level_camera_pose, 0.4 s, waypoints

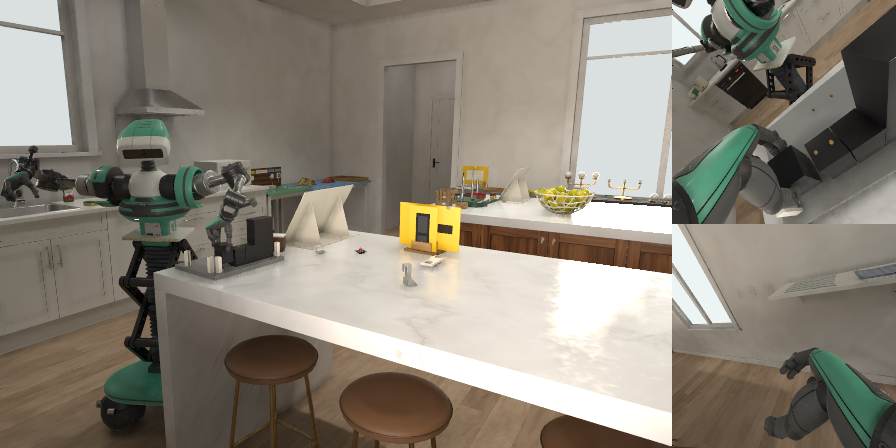R -1186 228 1753, 65 65 -40, -52 0 -86, 64, tips 15 7 125, 23 86 126, 6 86 125, -10 40 66, -21 39 59. L -431 416 1709, 0 100 -1, 77 0 -63, 43, tips 16 -15 124, 24 -73 125, 7 -73 125, -10 -43 56, -22 -41 51. Base. Camera 519, 0 19 98, 100 0 0
R204557688565565460448500414064t500500500i500500500m500500500r500500500l500500500 L392604677500600499577500437043t500500500i500500500m500500500r500500500l500500500 B500500500

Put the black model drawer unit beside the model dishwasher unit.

L393606678500600499578499437028t501478496i499510498m500511496r500501500
